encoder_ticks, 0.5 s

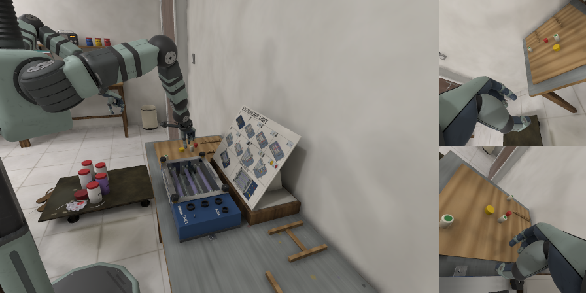R joints 111 11 19 90 1 10 -36, 580 -119 927, 0 -1 -100, 89 45 0, 24, tips 12 14 105, 13 64 105, 5 37 62, -8 34 55. L joints 141 49 27 134 42 26 -21, 442 249 1041, 0 0 -100, -100 -1 0, 23, tips 13 -15 105, 13 -64 105, 5 -37 62, -8 -34 55. Torso joints 836. Base. Camera -109 -856 1376, 72 56 -42, 63 -78 4
3314,2171,2259,3075,2058,2159,1638,24,12,14,105,13,64,105,5,37,62,-8,34,55,3649,2602,2355,3574,2524,2342,1807,23,13,-15,105,13,-64,105,5,-37,62,-8,-34,55,836,0,0,2048

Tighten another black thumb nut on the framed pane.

3214,2228,2192,2798,1847,1850,1423,24,12,14,105,13,65,105,5,37,63,-8,34,54,3651,2602,2355,3575,2525,2342,1807,22,13,-15,105,13,-64,105,5,-37,62,-8,-34,55,836,0,0,2048
